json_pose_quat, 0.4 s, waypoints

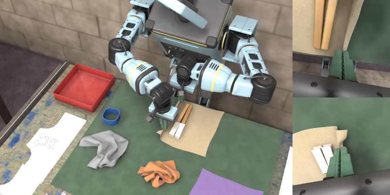R 550 84 905, -1 6 -100, -1 -100 -6, 2. L 375 89 905, -1 -7 -100, 0 -100 7, 2. Base. Camera 1398 460 2158, -58 -31 -75, -44 90 -3
{"right": {"position": [0.550, 0.084, 0.905], "rotation": [0.029, -1.000, 0.007, 0.004], "gripper": 0.002}, "left": {"position": [0.375, 0.089, 0.905], "rotation": [0.037, 0.999, 0.001, -0.006], "gripper": 0.002}, "base": [0.000, 0.000, 0.000]}

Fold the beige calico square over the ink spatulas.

{"right": {"position": [0.550, 0.109, 0.914], "rotation": [0.055, -0.998, 0.007, 0.006]}, "left": {"position": [0.375, 0.116, 0.916], "rotation": [0.099, 0.995, 0.001, -0.007], "gripper": 0.003}}
